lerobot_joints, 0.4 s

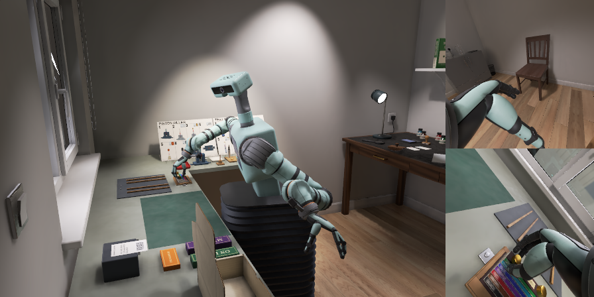R joints -11 90 3 127 76 -46 36, 406 -367 41, -2 -1 -100, 94 33 -2, 21, tips 13 22 104, 20 56 105, 5 56 104. L joints -40 7 77 138 55 -118 147, -48 628 116, 23 52 -82, 91 -42 -2, 81, tips 13 10 103, 18 -89 104, 3 -90 105. Torso joints 170. Base. Camera 316 1463 649, -9 -97 -24, -100 9 -2
{"right_j1.pos": -10.6, "right_j2.pos": 89.7, "right_j3.pos": 2.6, "right_j4.pos": 126.7, "right_j5.pos": 75.6, "right_j6.pos": -46.3, "right_j7.pos": 36.3, "right_grip.pos": 27, "right_thumb_x.pos": 12.7, "right_thumb_y.pos": 21.8, "right_thumb_z.pos": 104.3, "right_index_x.pos": 20.1, "right_index_y.pos": 56.1, "right_index_z.pos": 105.3, "right_middle_x.pos": 5.0, "right_middle_y.pos": 55.7, "right_middle_z.pos": 104.4, "left_j1.pos": -40.1, "left_j2.pos": 6.9, "left_j3.pos": 76.5, "left_j4.pos": 138.0, "left_j5.pos": 54.6, "left_j6.pos": -117.8, "left_j7.pos": 147.0, "left_grip.pos": 100, "left_thumb_x.pos": 12.7, "left_thumb_y.pos": 10.3, "left_thumb_z.pos": 103.3, "left_index_x.pos": 17.8, "left_index_y.pos": -89.0, "left_index_z.pos": 104.3, "left_middle_x.pos": 3.4, "left_middle_y.pos": -89.5, "left_middle_z.pos": 105.2, "t1.pos": 170.4, "forward.pos": 0.0, "left.pos": 0.0, "turn_left.pos": 0.0}

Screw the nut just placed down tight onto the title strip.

{"right_j1.pos": 4.9, "right_j2.pos": 83.7, "right_j3.pos": -4.2, "right_j4.pos": 109.8, "right_j5.pos": 126.6, "right_j6.pos": -65.6, "right_j7.pos": -35.5, "right_grip.pos": 26, "right_thumb_x.pos": 12.0, "right_thumb_y.pos": 21.3, "right_thumb_z.pos": 104.0, "right_index_x.pos": 20.1, "right_index_y.pos": 56.5, "right_index_z.pos": 105.4, "right_middle_x.pos": 5.0, "right_middle_y.pos": 55.7, "right_middle_z.pos": 105.4, "left_j1.pos": -40.1, "left_j2.pos": 7.0, "left_j3.pos": 76.5, "left_j4.pos": 138.0, "left_j5.pos": 54.7, "left_j6.pos": -117.9, "left_j7.pos": 147.0, "left_grip.pos": 100, "left_thumb_x.pos": 12.7, "left_thumb_y.pos": 10.2, "left_thumb_z.pos": 103.3, "left_index_x.pos": 17.8, "left_index_y.pos": -89.0, "left_index_z.pos": 104.3, "left_middle_x.pos": 3.4, "left_middle_y.pos": -89.4, "left_middle_z.pos": 105.3, "t1.pos": 170.2, "forward.pos": 0.2, "left.pos": 0.1, "turn_left.pos": 0.0}
